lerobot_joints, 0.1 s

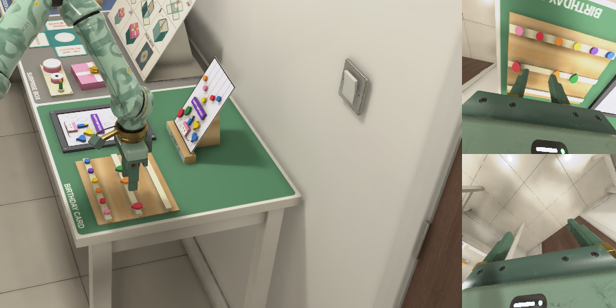R joints 104 54 -71 87 -148 146 155, 538 -355 1045, 0 0 -100, 0 100 0, 110. L joints -9 127 -11 124 119 -51 74, 375 415 878, 0 0 -100, -50 87 0, 41. Torso joints 250. Base. Camera 675 -858 1941, -5 80 -60, 99 14 10
{"right_j1.pos": 104.4, "right_j2.pos": 54.0, "right_j3.pos": -70.6, "right_j4.pos": 86.9, "right_j5.pos": -147.9, "right_j6.pos": 145.7, "right_j7.pos": 155.0, "right_grip.pos": 100, "left_j1.pos": -9.0, "left_j2.pos": 126.9, "left_j3.pos": -11.1, "left_j4.pos": 124.1, "left_j5.pos": 119.4, "left_j6.pos": -51.4, "left_j7.pos": 74.2, "left_grip.pos": 37, "t1.pos": 249.6, "forward.pos": 0.0, "left.pos": 0.0, "turn_left.pos": 0.0}

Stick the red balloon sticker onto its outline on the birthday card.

{"right_j1.pos": 104.4, "right_j2.pos": 54.0, "right_j3.pos": -70.6, "right_j4.pos": 87.0, "right_j5.pos": -147.8, "right_j6.pos": 145.7, "right_j7.pos": 155.1, "right_grip.pos": 100, "left_j1.pos": -17.9, "left_j2.pos": 129.2, "left_j3.pos": -1.3, "left_j4.pos": 121.5, "left_j5.pos": 121.1, "left_j6.pos": -50.9, "left_j7.pos": 76.9, "left_grip.pos": 37, "t1.pos": 249.7, "forward.pos": 0.0, "left.pos": 0.0, "turn_left.pos": 0.0}
